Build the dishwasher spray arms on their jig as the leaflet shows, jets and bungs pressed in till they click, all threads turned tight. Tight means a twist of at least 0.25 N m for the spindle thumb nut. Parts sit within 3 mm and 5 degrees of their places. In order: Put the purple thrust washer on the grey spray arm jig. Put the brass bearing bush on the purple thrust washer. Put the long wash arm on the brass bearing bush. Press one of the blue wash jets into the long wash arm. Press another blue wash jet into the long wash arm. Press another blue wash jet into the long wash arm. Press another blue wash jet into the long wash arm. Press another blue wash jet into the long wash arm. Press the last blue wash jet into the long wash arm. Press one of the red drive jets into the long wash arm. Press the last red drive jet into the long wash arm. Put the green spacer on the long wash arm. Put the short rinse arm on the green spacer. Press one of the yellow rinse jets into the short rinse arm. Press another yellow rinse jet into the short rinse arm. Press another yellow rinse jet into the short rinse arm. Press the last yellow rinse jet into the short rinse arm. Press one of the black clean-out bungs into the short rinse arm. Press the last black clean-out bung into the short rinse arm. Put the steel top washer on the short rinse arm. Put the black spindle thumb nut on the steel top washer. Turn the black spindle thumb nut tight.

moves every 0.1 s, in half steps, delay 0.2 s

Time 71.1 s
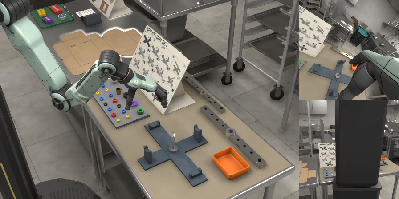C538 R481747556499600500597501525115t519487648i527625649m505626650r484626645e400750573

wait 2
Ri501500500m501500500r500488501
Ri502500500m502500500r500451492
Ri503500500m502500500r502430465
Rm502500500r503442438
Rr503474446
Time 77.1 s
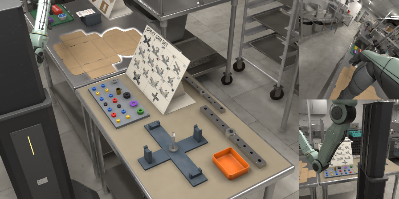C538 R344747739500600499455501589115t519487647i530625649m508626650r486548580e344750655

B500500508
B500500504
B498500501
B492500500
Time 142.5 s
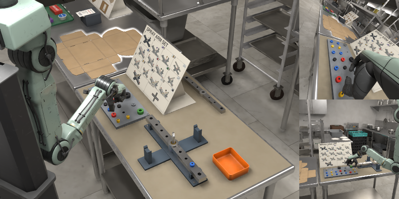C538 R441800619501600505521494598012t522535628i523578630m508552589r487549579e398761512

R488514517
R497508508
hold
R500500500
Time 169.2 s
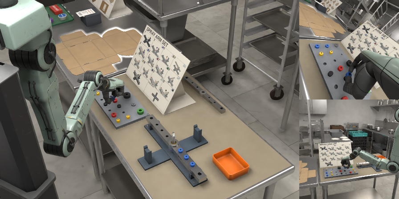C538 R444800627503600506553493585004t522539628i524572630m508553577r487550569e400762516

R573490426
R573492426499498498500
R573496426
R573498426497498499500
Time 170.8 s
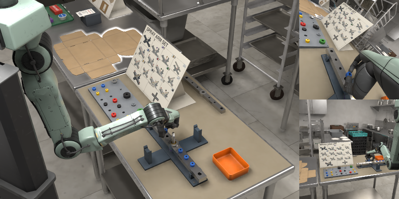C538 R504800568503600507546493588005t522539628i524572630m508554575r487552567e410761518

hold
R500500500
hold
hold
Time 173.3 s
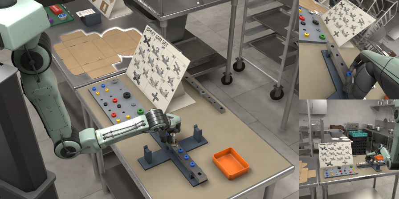C538 R504807569504600507546492588005t522539627i524572630m508554575r487552567e409761518

R498508501t502514494i503486493
R498504501t501505498i501495498
R498500501t500499500i499500500
R498500501500498500500i499501500
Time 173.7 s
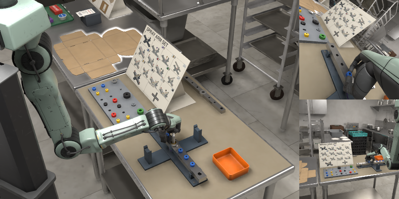C538 R504807569503600506547493588005t522539628i525572630m508554575r487552567e409761518

R500498500t500499500
R498490501t500499500i500501500
R494480507t500496501i500503500
R477480531t500497500m500500501r500499501
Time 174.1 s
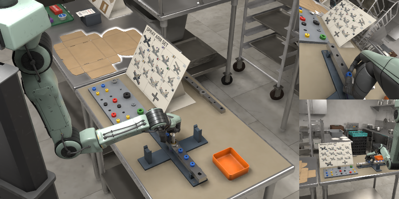C538 R504806569503600506546493589008t522537628i524574630m508554575r487552567e409761518

R459486554t500499500i499504500m500499506r500498506
R445490572500502500500m500499507r500497508
R439492582m500500507r500497508
R437496583t501500500m500500507r500499506
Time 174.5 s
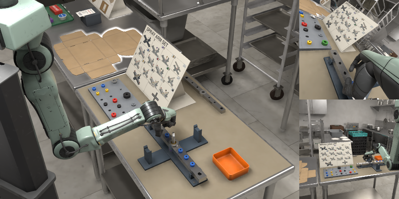C538 R496802580503600506547493588012t522535628i523578630m508553580r487549573e405761518

R437496583503502501500m500499506r500500504
R437498583503504501500m500499505
R438500584
R436500585502502499500r500500501
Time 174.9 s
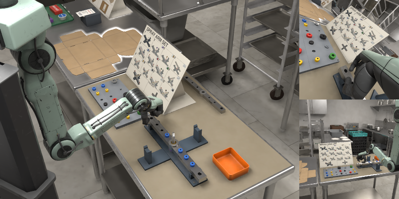C538 R481802598503600505548494587012t523535628i523578630m508553588r487548579e401762517

R436500585
R436500585503502501500
R438500584503502501500
R437502583501502502500
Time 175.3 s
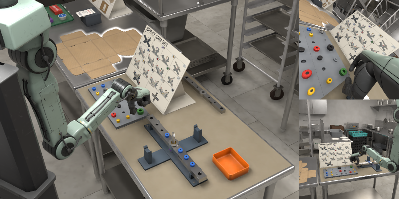C538 R467802617504600506550493586012t523535628i523578630m508552589r487548580e402761519

R438502584501502502500
R438502584503502501500
R436502585502502499500
R435502583502502499500
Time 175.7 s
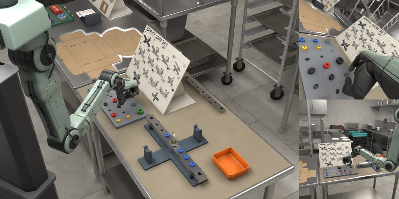C538 R453802635504600505552493585012t523535628i523578630m508552589r487548580e404761527

R437502583501502502500
R437502583501502502500
R439502582503502501500
R444502577503502501500
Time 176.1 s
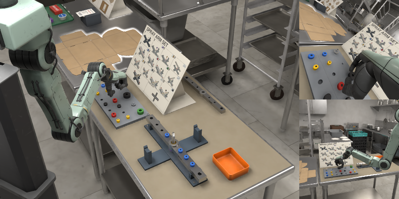C538 R439803654504600505554494584012t523535628i523578630m508552589r487548580e405759540

R448502569
R456502556500500500500
R467504542
R481502529
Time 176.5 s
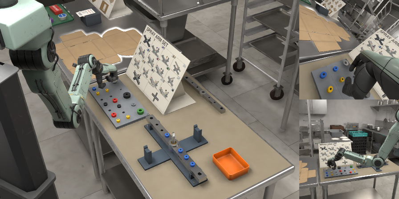C538 R427803669504600505555493583012t523535628i523578630m508552589r487548580e403755553

R488500517
R494500507
hold
hold
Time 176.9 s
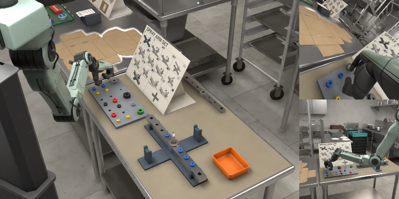C538 R424804674504600506555493584012t523535628i523578630m508552589r487548580e402753557

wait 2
R497508508
R494518516
R494524516
R497528512
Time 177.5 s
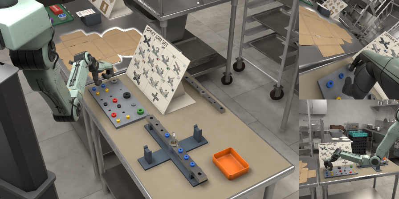C538 R423805675504600506555493583012t523535628i523578630m508552589r487548580e402752558

R498530505
R498530501
R500524500
R500518500t500501500i500499500
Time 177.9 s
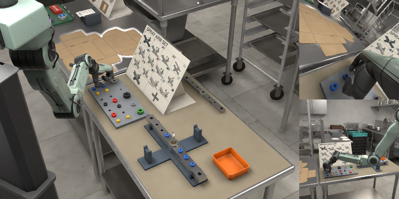C538 R423812677504600505555493584012t523535628i523578630m508552589r487548580e402751560

R500510500t500504500i501495500
R500504500
Ri501495500
Rt500498500i499500500
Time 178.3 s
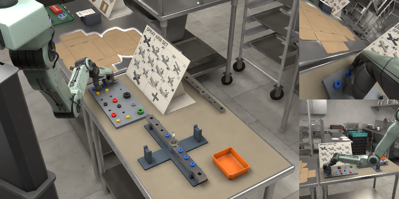C538 R423815677504600506555493583008t523537628i524576630m508552589r487548580e402751560

Rt500502499i500496498m500500499r500500499
Rt501508496i502491495m500500496r500500496
R500498500t501513494i502487493
R500488500i502489495m500500496r500500496
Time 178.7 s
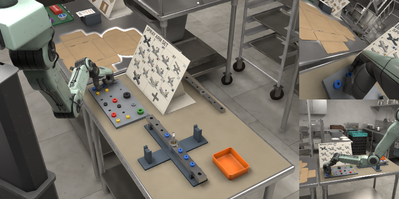C538 R423815677504600506555493583006t523538628i524573630m508552589r487548579e402751560

R503476496t501513495i502488495m500500496r500500497
R515464480m500500496r500500497
R531458459500502500500t502514494i503487494m500500496r500501497
R546460438m500500496r500501497
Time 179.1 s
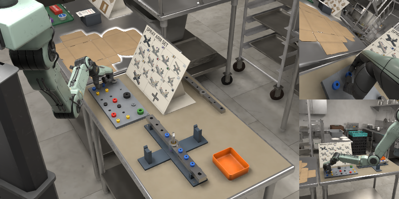C538 R423811676504600506555493584004t522539628i524572630m508553583r487548574e403752558

R555466425
R561474418i501486493m500500497r500501497
R563480417
R563484417m500501498r500501498
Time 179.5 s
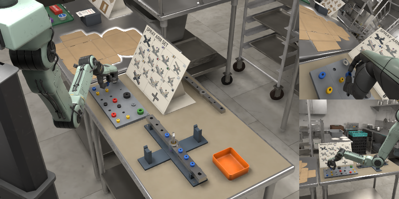C538 R435802660504600507555492583004t522539628i525572630m508553578r487550570e405757545

R563486417
R564488415m500501499r500501499
R565490417
R563492417
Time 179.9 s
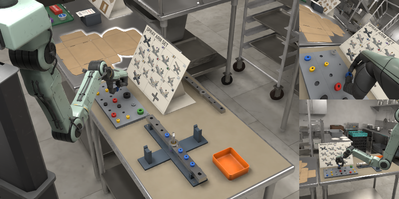C538 R448799644504600506555493583005t522539628i524572630m508554576r487551568e405760531

R563494417
R563496417
R562498416
R562498416
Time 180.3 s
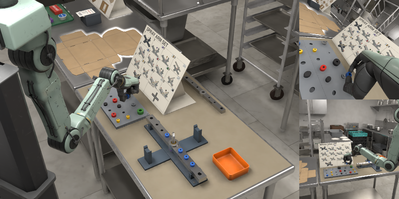C538 R462797626503600507555493583005t522539628i524572630m508554576r487551568e403761521

R563500417
R563502417
R563504417
R563504417
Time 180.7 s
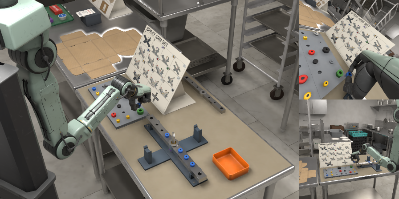C538 R476797607503600507555493583005t522539628i524572630m508554576r487551568e401762517

R561506418
R557508424
R552510431
R541510446
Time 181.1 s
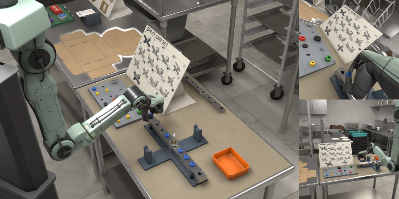C538 R489798589503600507555492583005t522539628i524572630m508554576r487551568e402761517

R531510459
R520508473
R512504483
R506502493
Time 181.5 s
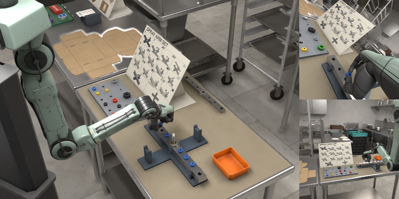C538 R498800578503600507555492583005t522539628i524572630m508554576r487551568e404761517

hold
hold
hold
hold
R498504505
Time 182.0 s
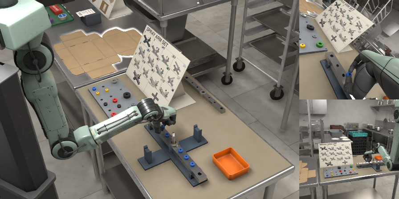C538 R499801577504600506555493583005t522539628i524572630m508554576r487551568e405761518

R498508510
R496510511
R498510510
R498510505
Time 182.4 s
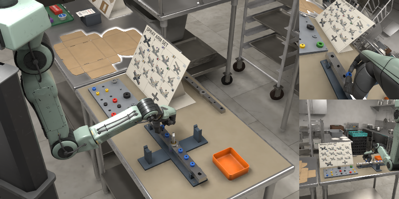C538 R499802578504600506555493583005t522539628i524572630m508554576r487551568e404761518

R501510502
R500510500
R500508500
R500510500
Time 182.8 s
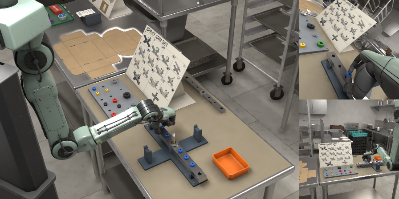C538 R499804579504600506555493583005t522539628i524572630m508554576r487551568e404761518

R500510500
Rt503515493i503487494
R500508500
hold
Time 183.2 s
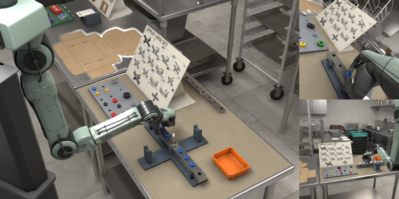C538 R499805579504600507555492583005t522539628i524572630m508554576r487551568e404761518

hold
R498510501t503517492i501485492
R498514501t503519491i502483491
R498518501t503519490
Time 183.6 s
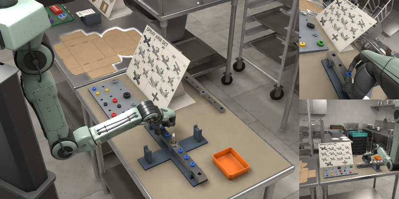C538 R499805579504600507555492583005t523539628i525572630m508554576r487551568e404761517

R498522501498500501500i500482490
R497520504t505519491
R496518502
R500518500
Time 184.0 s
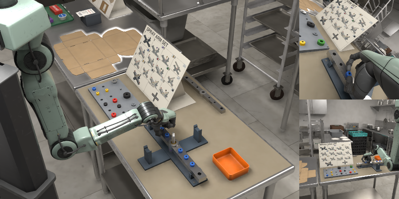C538 R498807579504600506555493583004t519540627i529571631m508554576r487551568e404761517

Rt508519492
Rt505518492
hold
hold
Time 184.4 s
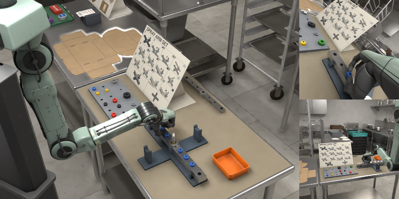C538 R498807579504600506555492583005t519539627i527572631m508554576r487551568e404761517

R502512499
R502506499t504514495i500485492
R502504499t501505499i499495498
R502500499t500499500i501500500
Ri501501500
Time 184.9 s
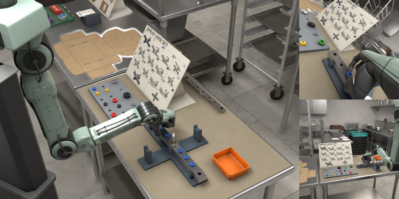C538 R498807579504600506555493583005t519539627i526572631m508554576r487551568e404761517

R501500497i501501500
R498490501t500499500i500501500
R493480508t500496501i500503500
R473478528t500496500i500504500m500500501r500500501
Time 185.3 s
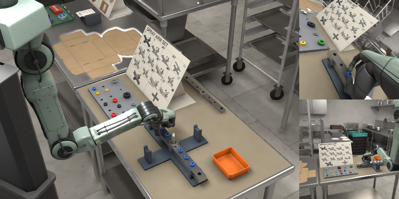C538 R498806579504600506555493583007t519538627i527573631m508554576r487551568e404761517

R451484552t502498500i498504500m500499506r500498506
R437490567m500498509r500499506
R429494575t502501501i497501500m500498509r500499507
R426496577t502500501m500500507r500499506
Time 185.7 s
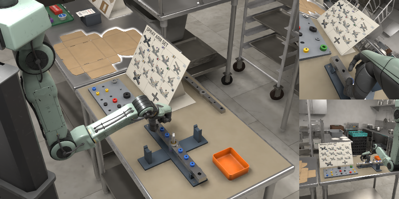C538 R491802587504600505555493583012t520534628i526578631m508553580r487550571e400762516

R426498577r500499505
R426500577m500501503r500499503
R427500579
R425500580
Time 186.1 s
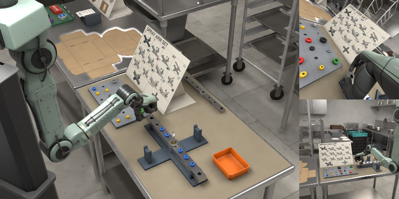C538 R474802604504600505555494583012t522535629i524578631m508552588r487549579e398762514

R427500579
R427502579
R426502577
R426502577
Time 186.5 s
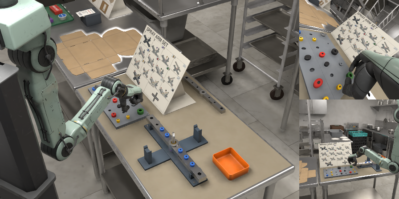C538 R458802621504600505555494583012t522534629i524578631m508553590r487548579e401761518

R426502577
R427502579
R427502579
R426502577
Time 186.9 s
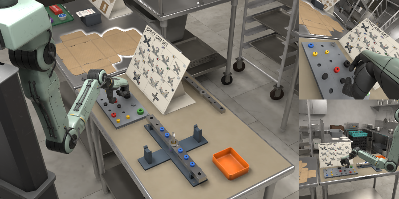C538 R441802638504600505556493583012t522534629i524578631m508553590r487548579e402761528

R426504577
R432504572
R438502565
R450502552
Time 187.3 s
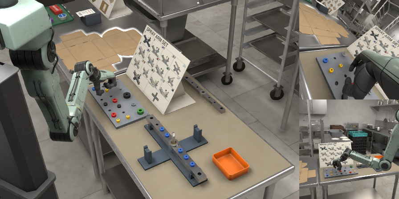C538 R424803655504600505556493583012t522534629i524578631m508553590r487548579e401758541

R461504540
R475502527
R485500516
R493500508
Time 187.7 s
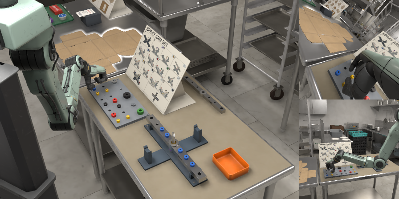C538 R414804666504600505556494583012t522534629i524578631m508553590r487548579e399756550

hold
hold
hold
hold
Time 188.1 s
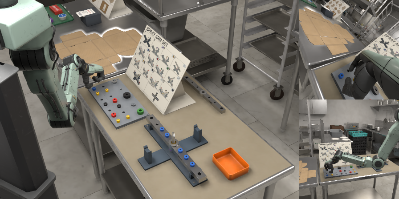C538 R412804668504600505555493583012t522534629i524578631m508553590r487548579e399755551

R498508505
R495518513
R494524516
R495526513
R496530506
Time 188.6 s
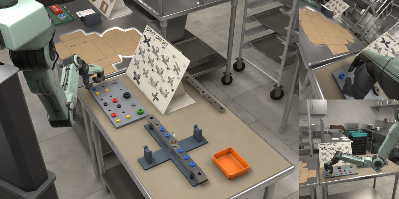C538 R412807669504600505555493583012t522534629i524578631m508553590r487548579e398754553

R498532501
R500526500503498501500
R500516500t500502500i500498500
R499510498500500500500t500505500i500495500
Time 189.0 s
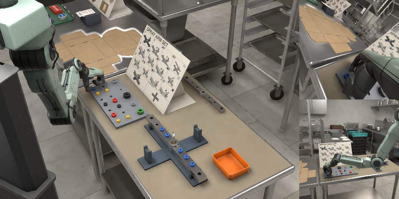C538 R411813671504600505555493583012t522534629i524578631m508553590r487548579e398754554

Ri500495500
Ri501495500
R500500500t500499499i500497498
Rt501505497i502493496m500500497r500500498
